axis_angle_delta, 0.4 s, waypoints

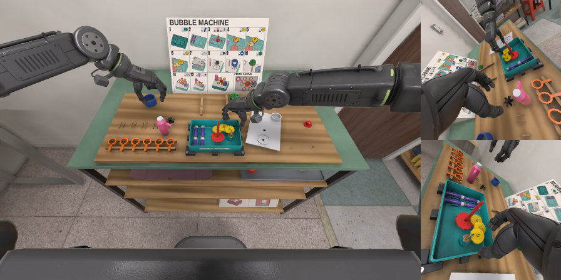R 516 -81 85, 0 1 -100, 61 79 1, 44, tips 12 11 105, 20 67 106, 5 67 105, -9 34 55, -18 33 47. L 549 190 160, 0 0 -100, -31 95 0, 42, tips 13 -12 105, 20 -66 105, 6 -67 105, -8 -33 55, -18 -33 50. Base. Head 0 54. Camera 127 1 522, 58 0 -82, 0 -100 0

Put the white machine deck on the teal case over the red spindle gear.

right position: 2.9 -7.5 0.5; rotation: 0.00 0.01 -1.00 28.5; gripper: 4.4; thumb: 0.0 0.0 0.0; index: 0.0 0.0 0.0; middle: 0.0 0.0 0.0; ring: 0.0 0.0 0.0; little: 0.0 0.0 0.2
left position: 0.0 0.0 0.0; gripper: 4.2; thumb: 0.0 0.0 0.0; index: 0.0 0.0 0.0; little: 0.0 0.0 0.0
base: 0.0 0.0 0.0
